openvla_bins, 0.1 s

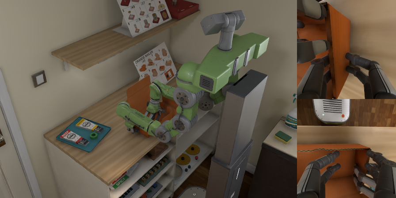R 19 152 1981, -13 87 47, -62 30 -73, 66, tips 18 -24 147, 18 58 146, -18 56 146, -18 -24 146. L -75 193 2010, 29 53 80, -62 74 -26, 3, tips 18 3 139, 18 -15 144, -18 -15 144, -18 5 139. Base. Camera 1357, 0 -81 -58

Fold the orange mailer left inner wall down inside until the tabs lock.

128 125 125 128 128 128 98 128 128 128 128 128 128 128 128 128 128 128 128 128 128 128 128 128 128 0 128 128 128 128 128 128 128 128 128 128 128 128 128 128 128
